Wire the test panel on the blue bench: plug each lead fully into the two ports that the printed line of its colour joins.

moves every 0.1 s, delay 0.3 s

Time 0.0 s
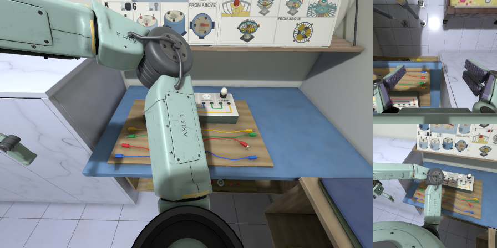C546 R416556284500600500400500502120e488531324

hold
R500497500
R500490500e500491500
R500482500e500482500
R500479499e500478500
R500480500e500479500
R500486500e500484501
R500494500
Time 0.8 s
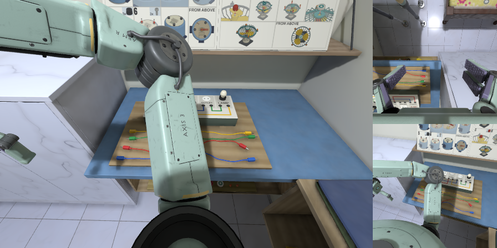C546 R416556284500600500400500502120e488532324

hold
hold
hold
R500499500
B500501500
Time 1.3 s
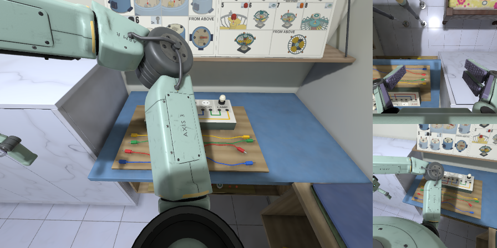C546 R416557284500600500400500502120e488531324

B502506500
B505516500
B507525500
B509531501
B509531501
B508527500
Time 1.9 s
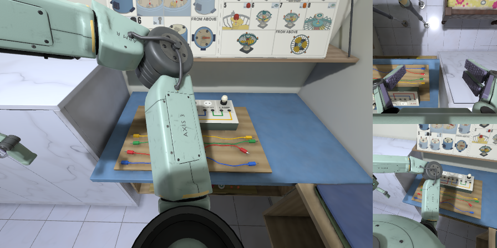C546 R416556284500600500400500502120e489531324

B506519500
B503509500
hold
hold
hold
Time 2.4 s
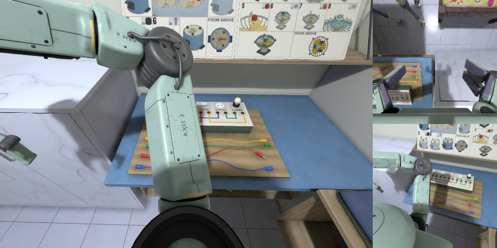C546 R416556284500600500400500502120e488531324

hold
hold
hold
R504500502500502500460
R510500504499504500460
R521500509498508500460
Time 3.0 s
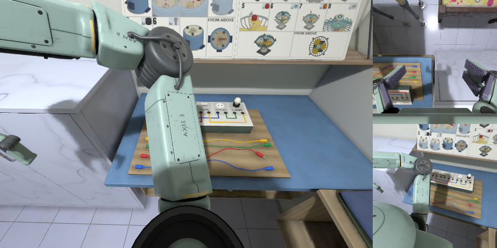C546 R416556284500600500400500502120e488531324

R532500514497512500460
R543499518496515500460
R548499520496517500460
R551499521496518500460
R551500521495518500460
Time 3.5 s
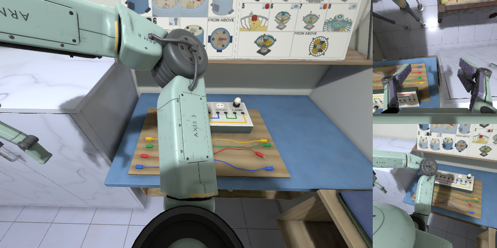C546 R422556286500600498401500511103e498533326

R551500521495518500461e562510486
R551499521496518500500e564505477
R551499520496517499500e562502469
R551499520495518499500e559502464
R550500520495518500500e554502460
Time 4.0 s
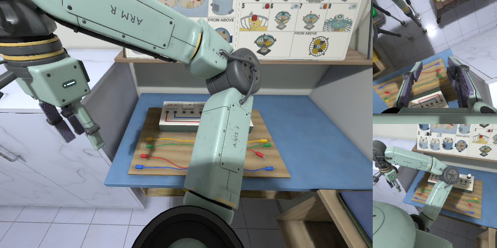C546 R451556298496599490411501546052e530540324

R548500519496517500500e546502460
R548500518496517500500e540500457
R547499518496518500500e534499456
R547499517496518499500e529496455
R546500516496517499500e522495458
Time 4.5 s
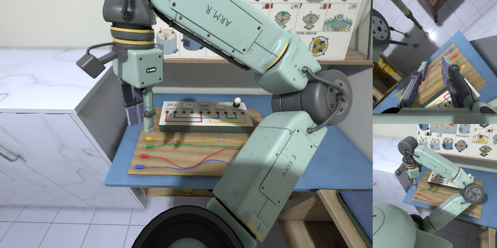C546 R476556308491598484428505570032e560542305

R545500515496517500500e518500465
R545500515496518500500e515501469
R544500515496517500500e511495468
R544500514496517499500e507490467
R543500513496518499500e504489470
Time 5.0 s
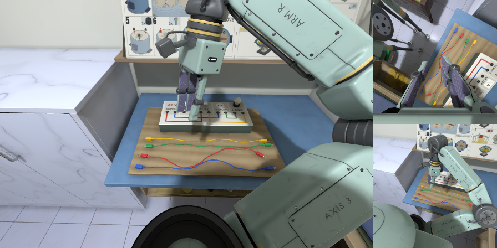C546 R504556318484597480458512590032e576542282

R542502512497518499500e502491475
R541508511497517499500e503497480
R541515511497517498500e505504485
R540525510498516496500e507509486
R539533509500515494500e507510485
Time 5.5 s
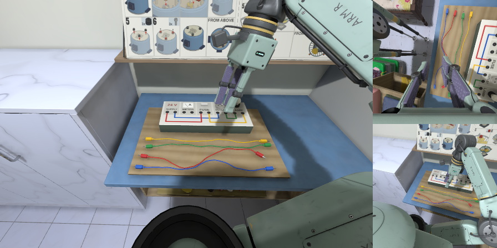C546 R528556325476595479490519598032e579538266

R539539508501515491500
R538542508502514489500
R537543508503514487500
R537542507503514487500
R535541507503513487500
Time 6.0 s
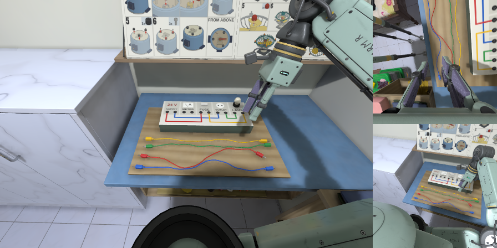C546 R550570330478596483521521595032e583543258

R531542507503513487500
R524542505502512488500
R516541504502511489500
R508537503502509491500
R502531501502506494500
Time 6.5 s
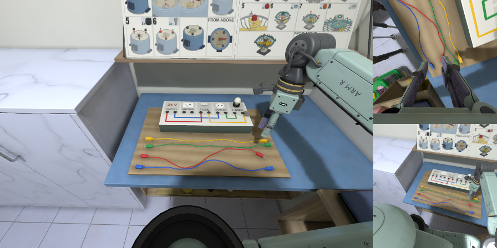C546 R569594334497600491549510587032e585548252

R500522501
R500513501
R499506500500500500500
hold
R500500500
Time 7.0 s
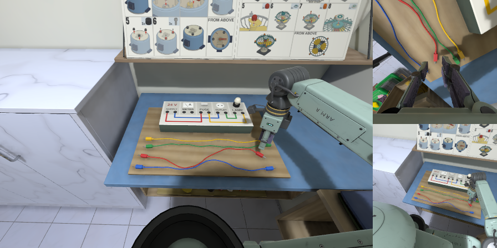C546 R574612335509599492561500579032e587553251

hold
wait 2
R500503500500500500492
R500508500
R500516501500501500500
R499520502
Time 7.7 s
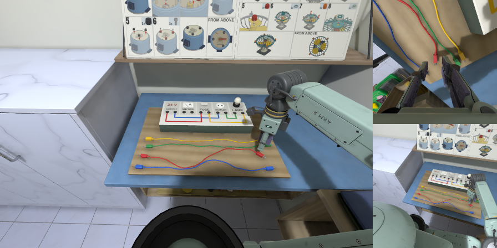C546 R574614335509599492561500579032e587553251

R499522501500501500500
R500521501
R500517500
R500512500
R500508500
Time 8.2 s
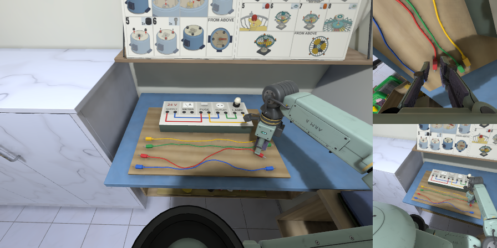C546 R574623335509599492562500578024e588557252

R500505500
R500503500
hold
hold
R500503500500500500476
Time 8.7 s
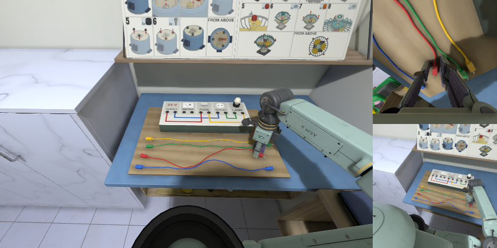C546 R574628336509599493562500578024e589560253

hold
hold
hold
hold
hold
hold
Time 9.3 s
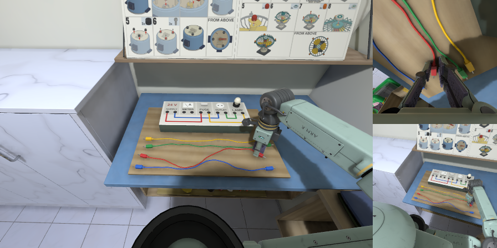C546 R574628336510599494563499578014e589560252

hold
hold
hold
hold
Re502512502
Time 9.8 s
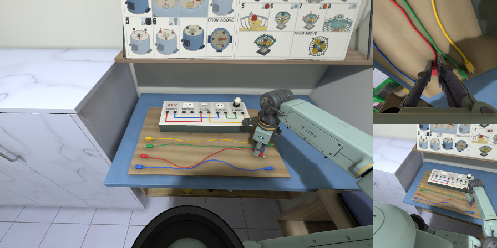C546 R574628336510599494563499578012e589560252

Re503520502
Re503523502
R499499498498500501500
R498494498498500502500e499495503
R499484499499500504500
R501474500500501507500
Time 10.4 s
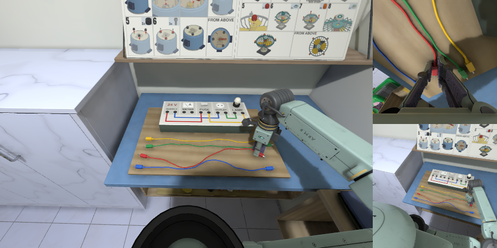C546 R574628336510599493563499578012e590567252

R502466500501502512500
R502461501502503516500
R501458502502504518500e501506499
R498458502501504518500e501507504
R494458503501503519500
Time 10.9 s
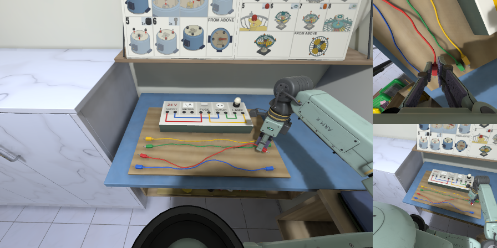C546 R574615335495600493563509577012e589564251

R490458505502503519500
R487461507502504519500
R485464507502504519500
R484473508502503519500
R483481509502504519500
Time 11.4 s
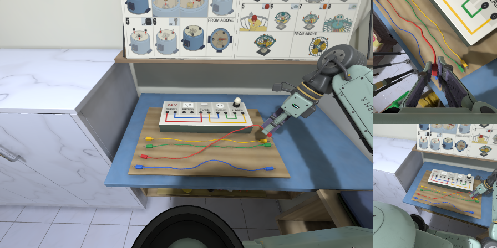C546 R571592337461592498562528573012e589565252

R483491510502504519500
R483497511502503519500
R483501513502504519500
R482502515502504519500
R481502516502504519500
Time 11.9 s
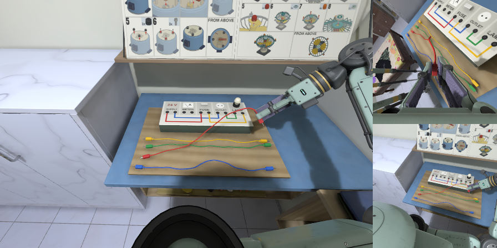C546 R563581342432573505554545571012e590570256

R481502518502504519500
R481502519503504519500
R480502521503504518500
R479502522503505515500e495526506
R478501523505507511500e496520503
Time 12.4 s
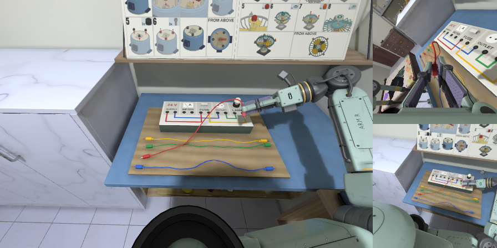C546 R552582351411545513540560569012e589585260

R477500525507510506500
R477500526508512500500
R476500527509513495500
R475500527510515493500
R474499528510516493500
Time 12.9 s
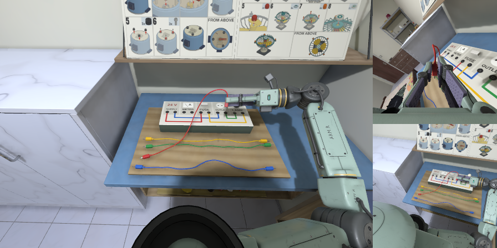C546 R540583363407524527536561570012e587598262

R474499528510515493500
R476500526510515492500
R480500522510516492500
R486500515511516492500
R491500508511516492500
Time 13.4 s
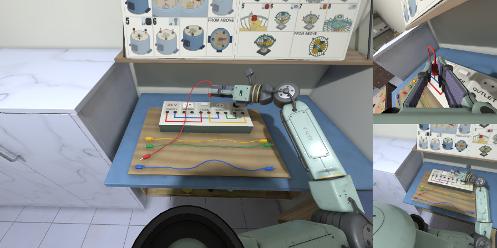C546 R526583379421527555561543567012e587599262

R496502502510516492500
R498506498510516492500
R499510496508512493500e503451482
R497512495506507495500
R498512498504505497500
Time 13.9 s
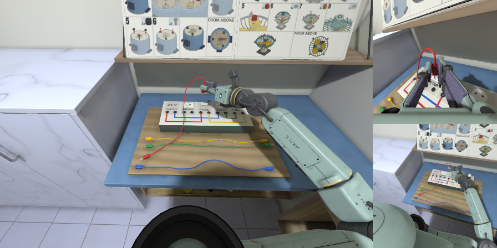C546 R521583384445524580583521551012e590587255

R499512500504506497500e498544500
R499516500505508497500e494551501
R499527499506510496500e486571499
R499536498506510495500e476583496
R499534499505507496500e473571494
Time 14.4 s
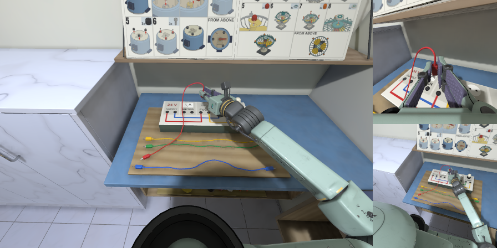C546 R519590383458519589591509541012e590587251

R499529499503504497500e475553493
R500520500501502499500e483531494
R500512500e490516496
R500506500
hold
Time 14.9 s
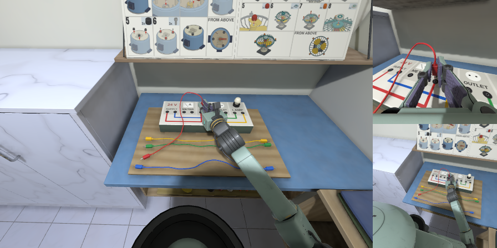C546 R519605382471513595596501529012e579623248

hold
hold
R500500500
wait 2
R500500500500500499500
R500500502500500498500
R500501504
R500503503500500499500
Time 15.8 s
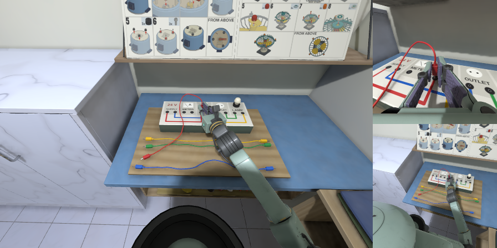C546 R519609382472513595596501528012e576627247

R500505501
R500506500e495508498
R501506500e494509498
R500507499
R500507499
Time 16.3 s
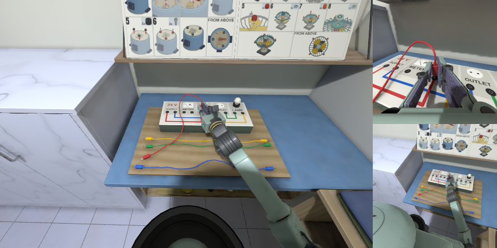C546 R519610383472514595596498529012e576627248

R500507499
R500507500e496505498
R500508500e496506498
R500509500
R500511500
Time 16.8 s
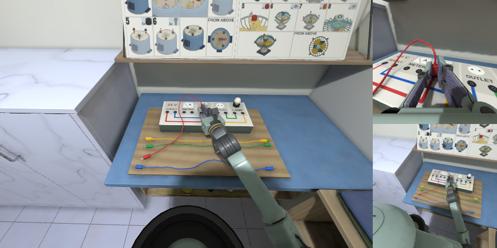C546 R519613383472513595596498528012e573631247

R500514500
R500516500
R500518500
R500521501
R500502501499500500500
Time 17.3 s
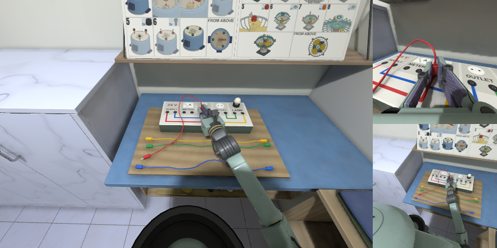C546 R519613384472510595596498528012e571634247

hold
hold
hold
hold
hold
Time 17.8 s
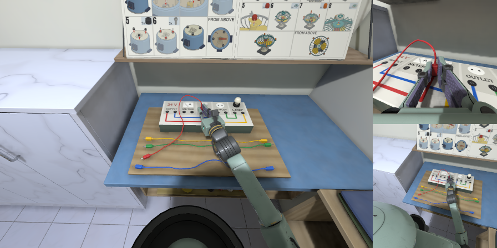C546 R519613383472509595596498529012e571634245

R500500501
R500498501e498502501
R500498501500500500500
hold
hold
R500500500500500500500
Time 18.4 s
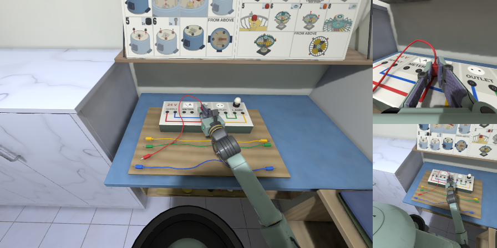C546 R519613383472510595596498529012e570635246

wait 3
R500500500500500500510
R500500500500500500508
hold
hold
R500499499
R501498496
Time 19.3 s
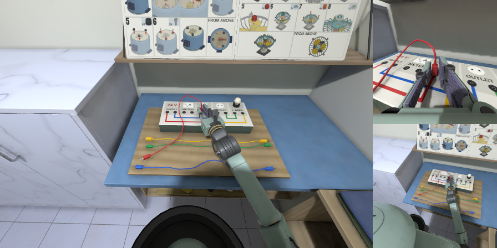C546 R519613383472511595596498529020e570635246

R503496491
R505492484497500500500
R507486480492499499500
R507477481488499499500
R506469485484499499500e535437508
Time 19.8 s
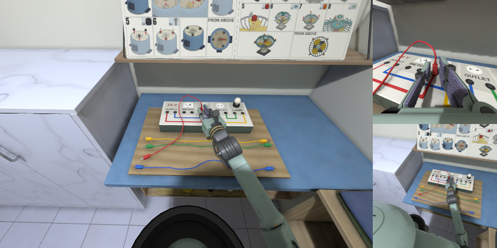C546 R519612381472510595596498529020e571634244

R503463492482499499500e534426520
R501459497482500500500e527423526
R500460501483503501500
R499464502484507503512
R499473502485510504500
